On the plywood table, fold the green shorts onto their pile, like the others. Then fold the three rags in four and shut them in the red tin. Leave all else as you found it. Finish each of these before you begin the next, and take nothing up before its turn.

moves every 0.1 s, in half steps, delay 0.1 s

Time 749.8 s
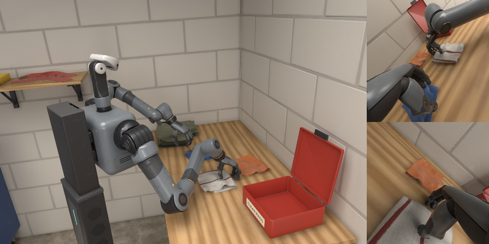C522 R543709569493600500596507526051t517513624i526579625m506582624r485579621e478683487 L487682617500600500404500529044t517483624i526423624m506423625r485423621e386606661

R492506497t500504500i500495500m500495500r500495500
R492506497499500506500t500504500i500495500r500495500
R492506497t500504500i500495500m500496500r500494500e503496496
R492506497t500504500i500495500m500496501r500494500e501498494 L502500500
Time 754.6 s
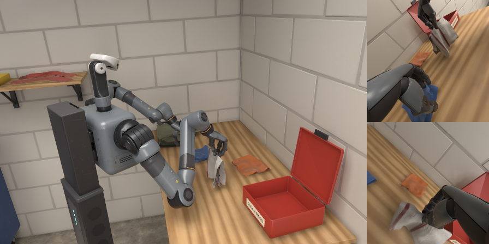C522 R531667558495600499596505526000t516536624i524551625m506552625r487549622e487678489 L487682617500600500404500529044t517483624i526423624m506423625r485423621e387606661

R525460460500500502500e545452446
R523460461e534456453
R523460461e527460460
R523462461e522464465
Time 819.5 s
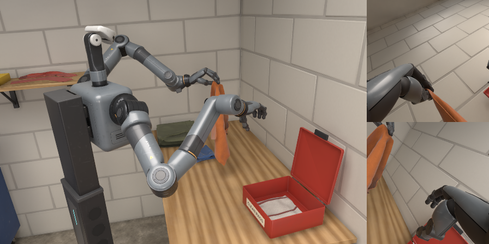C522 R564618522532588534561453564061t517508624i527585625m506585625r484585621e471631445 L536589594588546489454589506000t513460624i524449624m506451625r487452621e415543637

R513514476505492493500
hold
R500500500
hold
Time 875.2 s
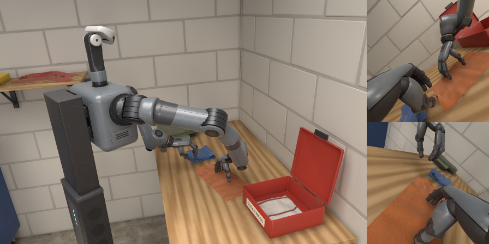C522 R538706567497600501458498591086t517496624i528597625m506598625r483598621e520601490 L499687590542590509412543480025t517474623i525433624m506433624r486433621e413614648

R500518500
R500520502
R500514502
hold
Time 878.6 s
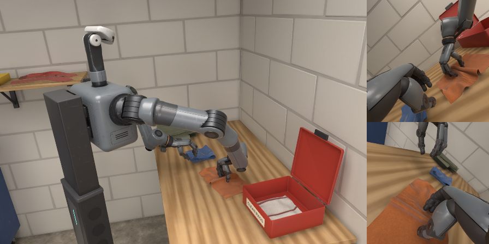C522 R538709567498600500458499591038t516511623i525563625m506568625r486564621e520603492 L499687590542590509412543480025t517474623i525433624m506433624r486433621e413614648

Rt501508500i499493500m500495500r500494500
Rt501508500i499493499m500495500r501494500
Rt500508500i499493499m500495500r501494500
Rt500508500i499493499m500495500r501494500
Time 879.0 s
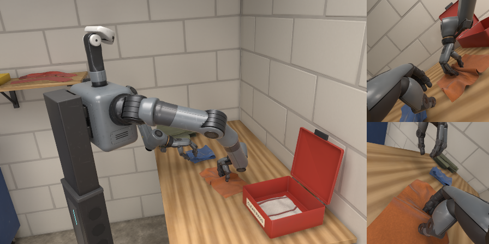C522 R538709567498600500458499591026t516516624i524555625m506562625r487556621e520603491 L499687590542590509412543480025t517474623i525433624m506433624r486433621e413614648

Rt500509500m500495500r501494500
Rt501504500i500495500m500495500r501494500
R498508502i500496499m500495500r500495499
Rm500495500
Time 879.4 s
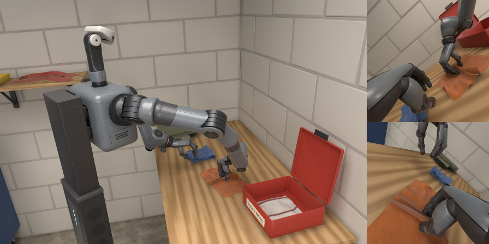C522 R539709567498600500458499591018t516519624i524550625m506556625r487549621e520603492 L499687590542590509412543480025t517474623i525433624m506433624r486433621e413614648

Rm500495500
Rm500495500r500499500
Ri500499500m500494500
Rt501516498i500498499m500498499
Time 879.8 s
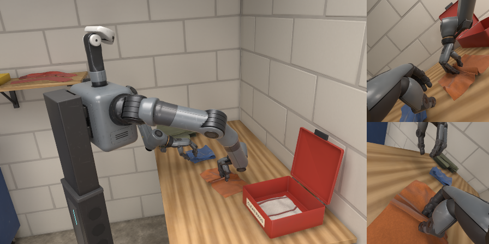C522 R538709568498600500458499591015t517518624i524549624m506550625r487548621e520603492 L499687590542590509412543480025t517474623i525433624m506433624r486433621e413614648

Rt502532492i499488495m500494496
Rt504543484i498480490m500491494
R499508496t505541482i498478489m500490494
Rt505540482i498477488m500489494
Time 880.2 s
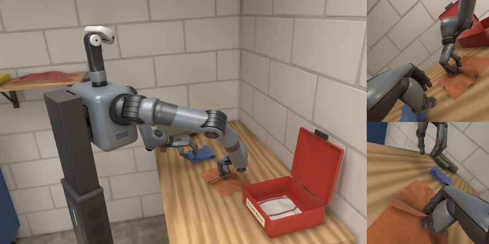C522 R539709567498600501458498591003t516529623i524548624m506549624r487548621e520603492 L499687590542590509412543480025t517474623i525433624m506433624r486433621e413614648

R498508498t506540481i498476487m500488494
Rt506541481m500487494
Rt506542480
Rm500487493
hold
hold
hold
R498508498
R498508500
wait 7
R498506498 L500500502
hold
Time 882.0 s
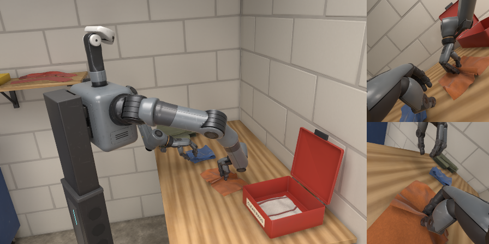C522 R539709567498600501458498591003t516529623i524548624m506548625r487549621e520603491 L499687590542590509412543480025t517474623i525433624m506433624r486433621e413614648

hold
hold
R498506498502500502500
L502500500
R500504498
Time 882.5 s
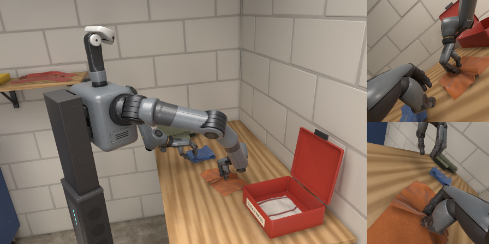C522 R538709567497600502458497591003t516529623i524548624m506548625r487549621e520603491 L499687590542590509412543480025t517474623i525433624m506433624r486433621e413614648

hold
R500504498502500502500
hold
hold
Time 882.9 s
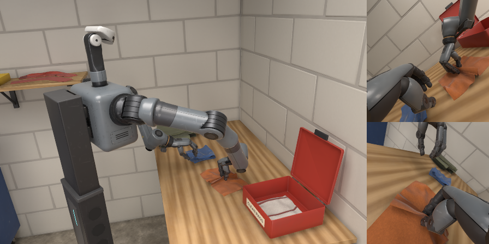C522 R539709567496600503458496591003t516529623i524548624m506548625r487549621e520604490 L499687590542590509412543480025t517474623i525433624m506433624r486433621e413614648

hold
Rt506542480
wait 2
R498494498
R498484498
R500474500
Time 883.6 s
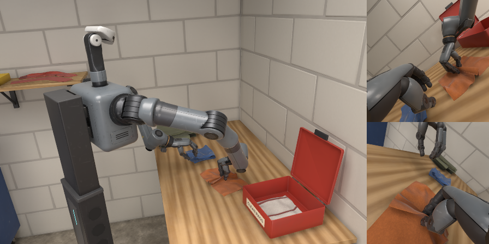C522 R538708567496600503458496591003t516529623i524548624m506548625r487549621e520602490 L499687590541591509412543480025t517474623i525433624m506433624r486433621e413614648

R500468500
R500462498
R500460500
R500456500
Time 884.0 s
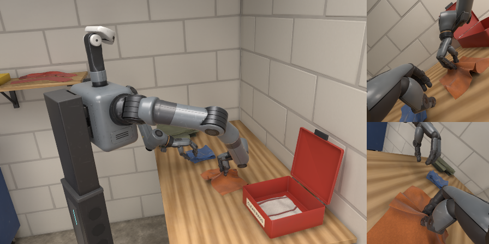C522 R539700567497600503459496591003t516529623i524548624m506549625r487549621e520597487 L499687590542590509412543480025t517474623i525433624m506433624r486433621e413614648

R498458500
R500474500
R500492500
hold
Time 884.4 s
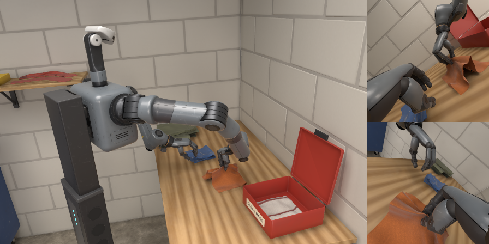C522 R538694567496600503459496591003t517529623i524548624m506549625r487549621e520593486 L499687590542590509412543480025t517474623i525433624m506433624r486433621e413614648

Rt506542480
hold
hold
R500480500500502500500
R500460498498504498500
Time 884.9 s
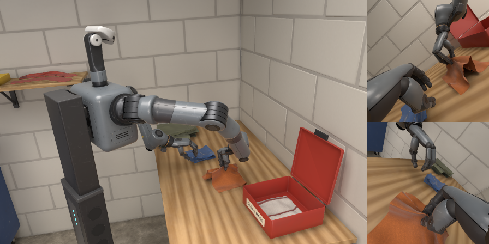C522 R538694567496600503459496591003t517530623i524548624m506549625r487549621e520592485 L499687590542590509412543480025t517474623i525433624m506433624r486433621e413614648

R500452498498506498500
R500454498498506500500
R500454498500506500500
R500456498500506498500e494466487
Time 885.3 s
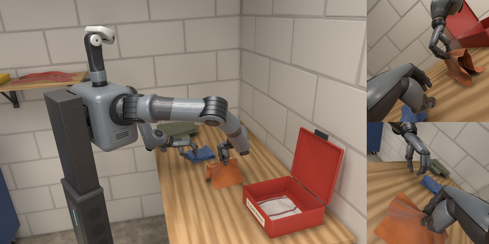C522 R539684567497600502462497593003t516530623i524548624m506549625r487549621e519585482 L499687590542590509412543480025t517474623i525433624m506433624r486433621e413614648

R502456498498508498500e495464491
R502454500498506500500
R500454498498506500500
R500452498498506498500
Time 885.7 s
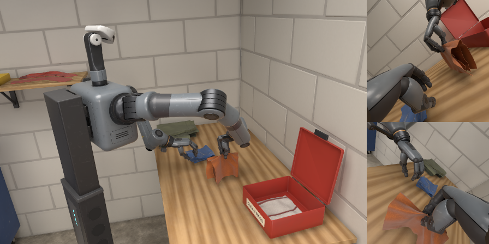C522 R539674566498600501467498594003t516530623i524548624m506549625r487549621e518578479 L499687590542590509412543480025t517474623i525433624m506433624r486433621e413614648

R500454498498506498500
R500454498500506500500
R500454498500506500500
R500458498498506500500
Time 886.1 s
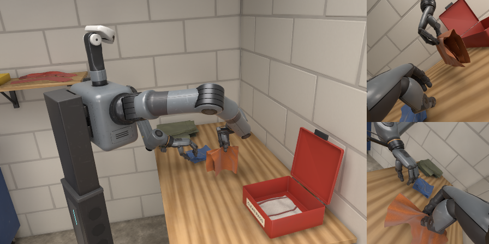C522 R539664566499600501472499596003t516530623i524548624m506549625r487549621e515572475 L499687590542591509412543480025t517474623i525433624m506433624r486433621e413614648

R502474500
hold
hold
R500500502
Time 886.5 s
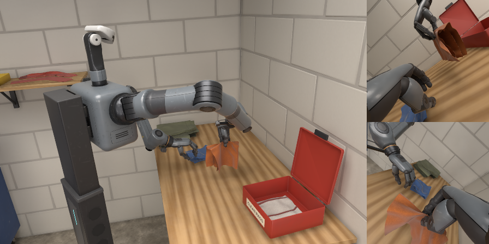C522 R539660566499600500474500596003t516530623i524548624m506549625r487549621e515571475 L499687590542590509412543480025t517474623i525433624m506433624r486433621e413614648

R500500500
hold
hold
hold
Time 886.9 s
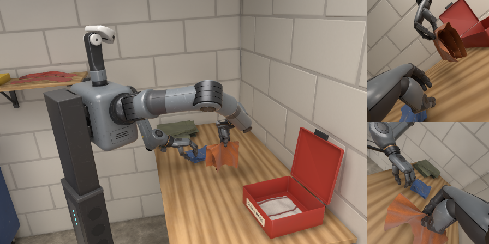C522 R539660566499600500474500596003t516530623i524548624m506549625r487549621e515571475 L499687590542590509412543480025t517474623i525433624m506433624r486433621e413614648

hold
hold
hold
hold
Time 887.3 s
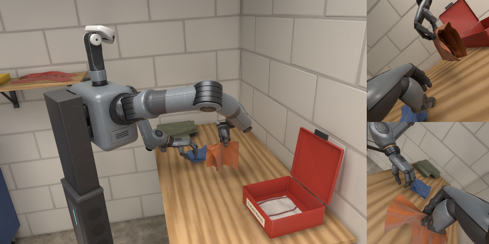C522 R539660566499600500474500596003t516530623i524548624m506549625r487549621e515571475 L499687590542591509412543480025t517474623i525433624m506433624r486433621e413614648

hold
hold
hold
hold
